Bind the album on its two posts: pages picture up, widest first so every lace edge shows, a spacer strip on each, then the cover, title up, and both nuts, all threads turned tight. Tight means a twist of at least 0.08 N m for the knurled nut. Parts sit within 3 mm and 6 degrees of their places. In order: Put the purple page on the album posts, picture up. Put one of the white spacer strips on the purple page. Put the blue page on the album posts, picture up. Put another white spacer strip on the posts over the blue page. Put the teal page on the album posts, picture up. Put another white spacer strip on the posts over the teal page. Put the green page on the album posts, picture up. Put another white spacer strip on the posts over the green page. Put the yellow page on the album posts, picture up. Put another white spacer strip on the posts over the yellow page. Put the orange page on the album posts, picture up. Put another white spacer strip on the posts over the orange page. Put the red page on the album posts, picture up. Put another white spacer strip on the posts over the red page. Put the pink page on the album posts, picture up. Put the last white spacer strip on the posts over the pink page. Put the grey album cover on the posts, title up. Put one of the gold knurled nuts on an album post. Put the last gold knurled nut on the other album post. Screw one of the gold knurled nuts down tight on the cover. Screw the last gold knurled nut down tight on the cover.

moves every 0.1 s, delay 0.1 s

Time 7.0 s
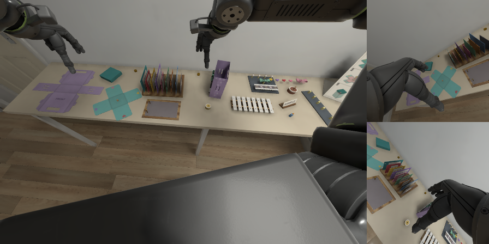C561 R517570351500600499479501598081t513490603i518589604m503590605r489590602l476588586e594522301 L420561334500600500520500402081t513511603i520411604m505410605r492466555l482467550e382522248 E488560

R493515489491493503500e502521509
R491521485487490505500e505528510
R489525481484487507500e505534511
R489527478481485509500e507540510
R490528475479483512500e507546509
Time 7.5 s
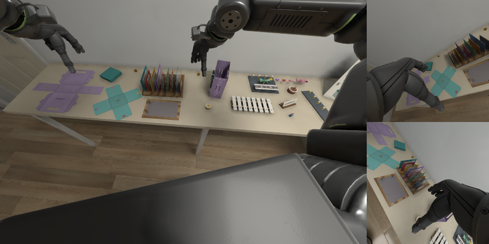C561 R513578346495598483467515593081t513490603i518589604m503590605r489590602l476588586e595529304 L420561334500600500520500402081t513511603i520411604m505410605r492466555l482467550e382522248 E488560

R493527473478482514500e510551505
R496525473478482517500e513555500
R501523474479483520500e515555495
R506520476480484523500e516556488
R511517479482486525500e518553482
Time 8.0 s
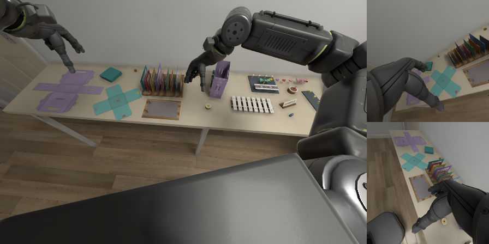C561 R511588334483586452440530574081t513490603i518589604m503590605r489590602l476588586e599549306 L420561334500600500520500402081t513511603i520411604m505410605r492466555l482467550e382522248 E488560

R517515483485489526500e519550476
R522513486488492527500e520545471
R526511489491495526500e520538468
R530510492494497525500e520531466
R532509495496500523500e519524466
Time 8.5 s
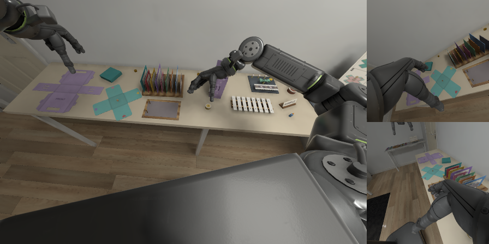C561 R517593328463565434421516560081t513490603i518589604m503590605r489590602l476588586e607569296 L420561334500600500520500402081t513511603i520411604m505410605r492466555l482467550e381522248 E488560

R533508497498502521500e517518467
R533506498500503518500e516512469
R531505499502504515500e514508472
R528504499503504512500e512504476
R524502499503504510500e509502481
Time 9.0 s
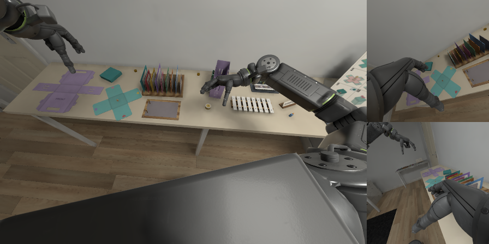C561 R530595327445552435422494562081t513490603i518589604m503590605r489590602l476588586e615576282 L420561334500600500520500402081t513511603i520411604m505410605r492466555l482467550e381522249 E488560

R519501499503503508500e507500485
R514501499503503506500e505500489
R509501499
R505500499
hold
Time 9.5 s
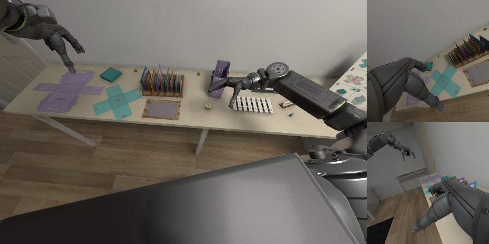C561 R537596327437549440426484565081t513490603i518589604m503590605r489590602l476588586e618576275 L420561334500600500520500402081t513511603i520411604m505410605r492466555l482467550e381522249 E488560

R501499499
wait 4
R500499498
hold
hold
R499499498
hold
hold
hold
L502504498501504500500t500496501i500507501m500504500
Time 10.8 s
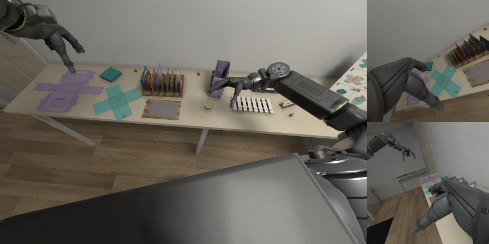C561 R537596327437549440426485565081t513490603i518589604m503590605r489590602l476588586e619576275 L420561334500600500520500402081t513511603i520411604m505410605r492466555l482467550e381522249 E488560

L504508497502508501500t500491501i500512501m500509500
L507515497502513501500t500489501i500514501m500512500
L509519497503517501500t500487500i500512500m500512500
L511523496503520501500t500488500i500511500m500512500
L512524496504522501500t500488500i500511500m500512500
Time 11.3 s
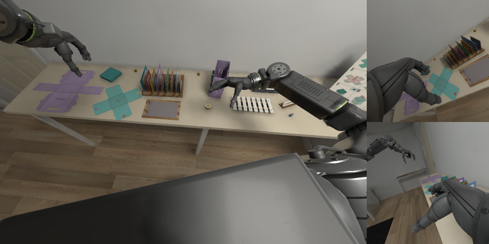C561 R537596327437549440426485565081t513490603i518589604m503590605r489590602l476588586e619576275 L423566334499600502505502400059t513497605i520427606m505424605r492466555l482467550e380525248 E488560

L512526495504523501500t500486500i500512500m500512500
L512526495504524501500t500488500i500512500m500512500
L512526495504524501500t500490500i500512500m500512500e495514498
L512526496504523501500t500490500i500506500m500512500e496512499
L512526496505523502500t500492500i500505500m500505500
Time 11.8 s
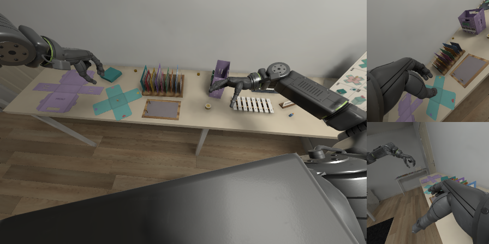C561 R537596327437549440426485565081t513490603i518589604m503590605r489590602l476588586e619576275 L427576333499600508475507403027t513481605i520443606m505440605r492466555l482467550e377532246 E488560

L512526496505523502500t500496500m500504500
L512526496504524501500t500501500
L512526496504524501500t500496499i500504499m500505499
L512526496504524501500t500498500i500500499m500501500
L512526496504523501500
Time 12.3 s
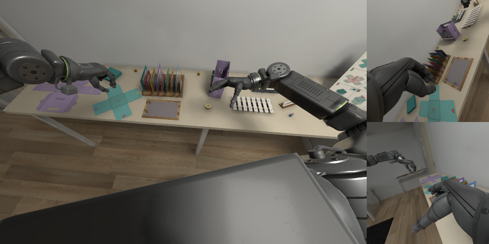C561 R537596327437549440426485565081t513490603i518589604m503590605r489590602l476588586e619576275 L433588332500599514442512420012t513474604i520450605m505449605r492466555l482467550e376537247 E488560

L512526496504523501500i500498500
L512526496504523502500
L512526496504524502500e502512512
L512526496505524502500
L512526496505524501500
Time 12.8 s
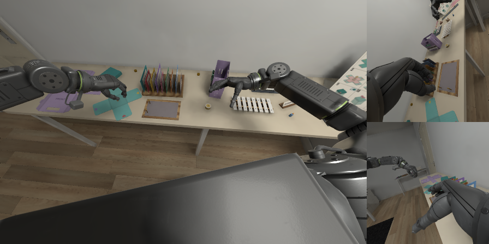C561 R537596327437549440426485565081t513490603i518589604m503590605r489590602l476588586e619576275 L438599331503598519418514444012t513473605i520448605m505448605r492466555l482467550e376543250 E488560

L512525496504523501500
L511524496504522501500
L510521496503520501500
L508517497503516501500
L506512497502512501500
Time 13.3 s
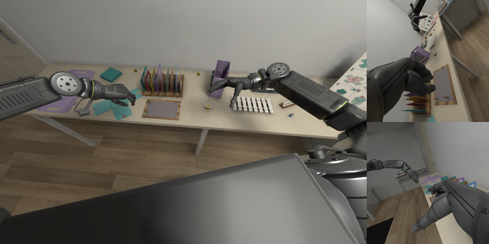C561 R537596327437549440426485565081t513490603i518589604m503590605r489590602l476588586e619576275 L443609330508597522405515473012t513473605i520448605m505448605r492466555l482467550e377550255 E488560

L504507498
hold
hold
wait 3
L499499498
hold
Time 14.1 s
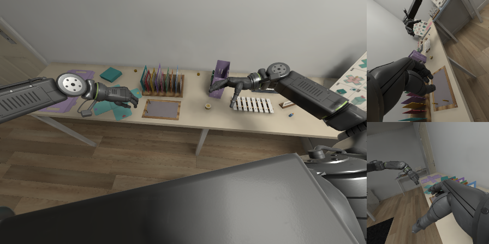C561 R537596327437549440426485565081t513490603i518589604m503590605r489590602l476588586e619576275 L444612329509597523403514481012t513473605i520448605m505448605r492466555l482467550e378553257 E488560

hold
L500500498
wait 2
B502502499
B506507496
B513515491
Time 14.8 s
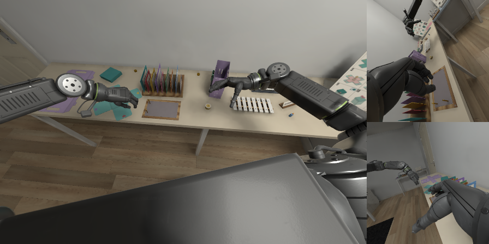C561 R537596327437549440426484565081t513490603i518589604m503590605r489590602l476588586e618576275 L444612329509597523403514481012t513473605i520448605m505448605r492466555l482467550e377553257 E488560

L497500500 B520524485
B527532481
B533538477
B538543474
B542547471
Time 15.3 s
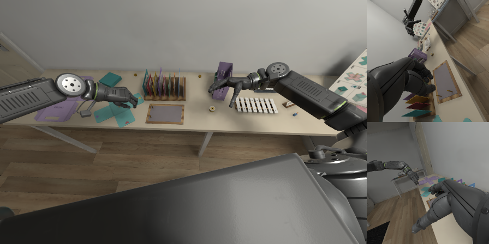C561 R536596328437549440426484565081t513490603i518589604m503590605r489590602l476588586e618576276 L443612329509597523403514481012t513473605i520448605m505448605r492466555l482467550e377553258 E488560

B544550469
B545551468
B545551468
B545550469
B543548470
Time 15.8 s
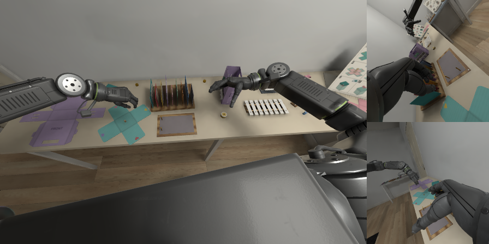C561 R537596327437549440426485565081t513490603i518589604m503590605r489590602l476588586e619576275 L444612329510597523403514481012t513473605i520448605m505448605r492466555l482467550e378553257 E488560

B539545473
B534540476
B529533480
B523526484
B516519488
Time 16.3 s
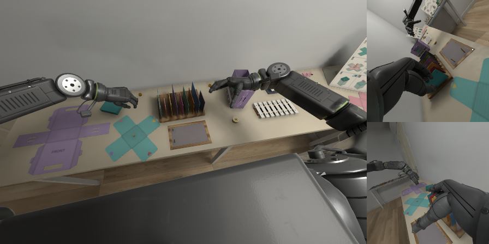C561 R537596327437549440426485565081t513490603i518589604m503590605r489590602l476588586e620575274 L444612329510597523403514481012t513473605i520448605m505448605r492466555l482467550e379553256 E488560

B509511493
hold
hold
hold
hold
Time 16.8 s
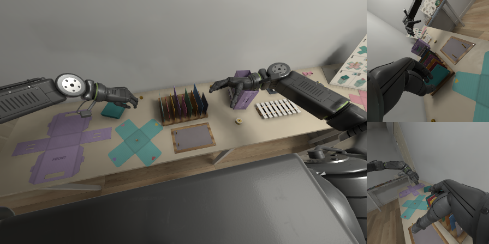C561 R537596327437549440426485565081t513490603i518589604m503590605r489590602l476588586e619575274 L444611329510597523403514481012t513473605i520448605m505448605r492466555l482467550e378553257 E488560

hold
hold
hold
hold
hold
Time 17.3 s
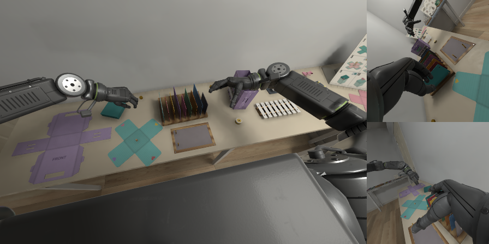C561 R537596327437549440426485565081t513490603i518589604m503590605r489590602l476588586e619576275 L444612329509597523403514481012t513473605i520448605m505448605r492466555l482467550e378553257 E488560

hold
hold
R500500499497500499500t500505501i500495501m500495500r500495500l500497502 L508499505499500500500
R500500499493500499500t500510501i500490501m500489500r500489500l500492504 L518498511498500499500
R500500500488500498500t500511501i500488501m500488500r500488500l500491504 L530495520496500499500
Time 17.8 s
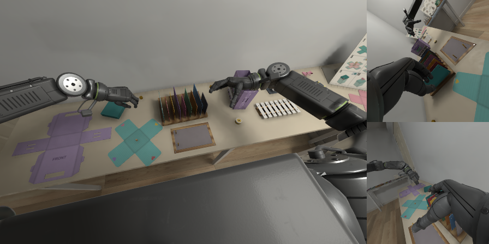C561 R537596327437548439426486565081t513492604i518586605m503587605r490587602l476586587e619576275 L445611330509597522403514481012t513473605i520448605m505448605r492466555l482467550e378553258 E488560

R501501500486500497500t500513500i500488500m500488500r500488500l501491504 L540493527495500499500
R501501500487500497500t500512500i500489500m500488500r500488500l501492502 L547491533494500499500e534493549
R501500499490500498500t500512500i500489500m500488500r500488500l500489502 L551490535494500499500e540495551
R500500499494500499500t500513500i500489500m500488500r500488500l500486501 L553490536494499498500e545496550
Rt500512500i500488500m500488500r500488500l500488500 L554491537494499498500e548501546
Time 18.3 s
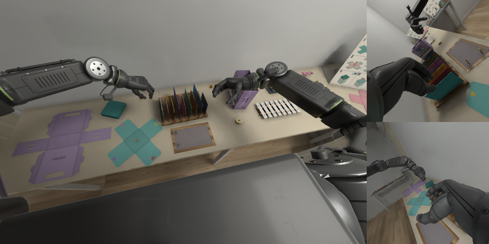C561 R537596327438539432426500567045t513511605i518568606m503568605r490568602l477570592e617577277 L462609342511598514403514480012t513473605i520448605m505448605r492466555l482467550e388551274 E488560

Rt500510500i500488500m500488500r500488500l500489500 L553497537494499498500e553504544
Rt500509500i500494500m500495500r500495500l500496500 L552503536495500498500
Rt500503500i500495500m500495500r500495500l500495500 L547510532495500498500
Rt500501500i500498500m500499500r500498500 L540516527496500499500
Rt500503499i500495499m500497499 L526520517497499499500
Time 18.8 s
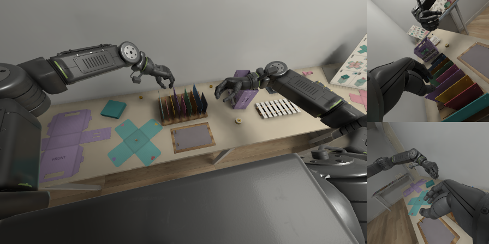C561 R537596327439538431425501567020t513523605i518555606m503556605r490555602l477558592e617577277 L483609356513599505403514478012t513473605i520448605m505448605r492466555l482467550e409553292 E488560

Rt500502500i500499500m500499500 L513520508
Rt500504499i500498499m500498499 L503515502
Rt500501500i500501500m500499500
Ri500501500 L499502499501500500500
Rt500499500
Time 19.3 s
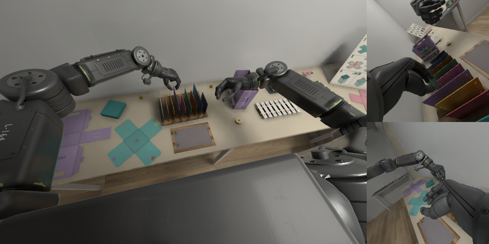C561 R537596327439538431425501567014t513526604i518552605m503553605r490554602l477556592e617577277 L488616360514599503404514477012t513473605i520448605m505448605r492466555l482467550e418559296 E488560

Rm500501500
hold
hold
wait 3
L500506498
L502514499
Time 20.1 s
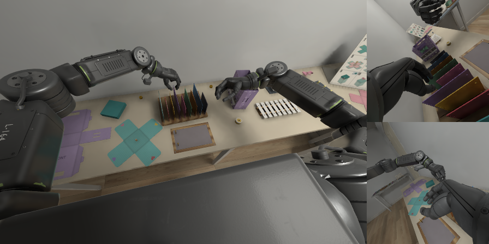C561 R537596327438538431425501567016t513525604i518553605m503554605r490554602l477556592e617577277 L488616360514599503404514477012t513473605i520448605m505448605r492466555l482467550e418559296 E488560

L503522499e509512502
L504524499
L504523499
L503518499
L501511499
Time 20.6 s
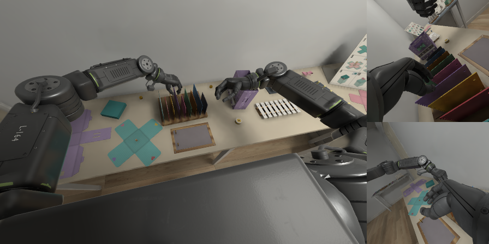C561 R537596327438538431425501567016t513525604i518553605m503554605r490554602l477556592e617577277 L490625360514599503404514477012t513473605i520448605m505448605r492466555l482467550e421564296 E488560

hold
hold
hold
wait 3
L501507498
L501514498500499500500
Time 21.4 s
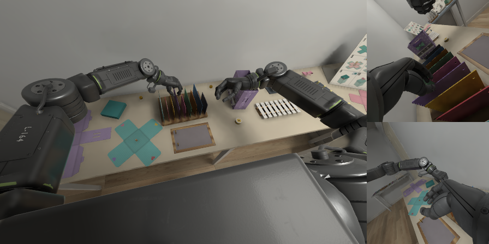C561 R537596327438538431425501567016t513525604i518553605m503554605r490554602l477556592e617577277 L490627360514599503404514477012t513473605i520448605m505448605r492466555l482467550e422566296 E488560

L501518498
L500516498
L500510498
hold
hold
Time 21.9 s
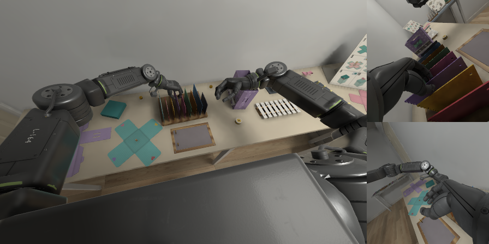C561 R537596327438538431425501567016t513525604i518553605m503554605r490554602l477556592e617577277 L491633360513599503404514476012t513473605i520448605m505448605r492466555l482467550e423570296 E488560

hold
Lt500496500i500502501m500503500
Lt500494500i500504501m500505500
Li500505500m500506500
Lt500494500i500507500m500506500
Lt500495500i500507500m500506500
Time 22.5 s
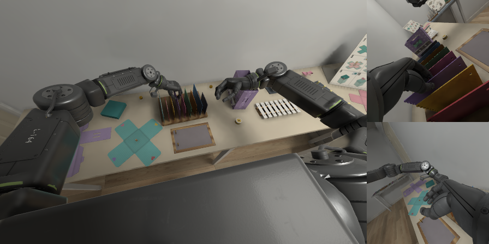C561 R537596327438538431425501567016t513525604i518553605m503554605r490554602l477556592e617577277 L491633360513599503404514476003t513468605i520452606m505453606r492466555l482467550e424570296 E488560

Lt500497499i500502499m500502499
L499500499t501492496i499503497m500504497r500500499l500500499
Lt501486494i499504497m499506496r500500497l500500498
Lt502484493i499505496m499506496
Lm499507496l501500498
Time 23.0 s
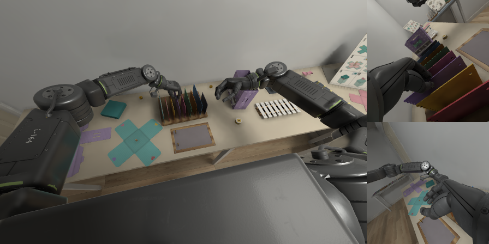C561 R537596327438538431425501567016t513525604i518553605m503554605r490554602l477556592e617577277 L491633360513599503404514476000t513465604i520456605m505456605r492466554l482467549e424570296 E488560

Lt502486495i498506498r500500498l501500498
Lr500500498
Lt501487495r500500498l500500498
L499495498
L499490499r500500498l500500498
L499482499
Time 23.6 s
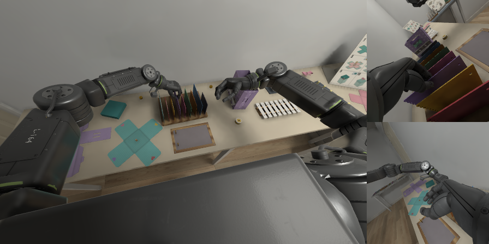C561 R537596327438538431425501567016t513525604i518553605m503554605r490554602l477556592e617577277 L491633360513599503404514476000t512465604i519455605m505455605r492466550l482467546e424570296 E488560

L499475499e496484501
L499466498r500499498l500499499e495478503
L500455498e493472501
L499446498e492467500
L499439498e493465500
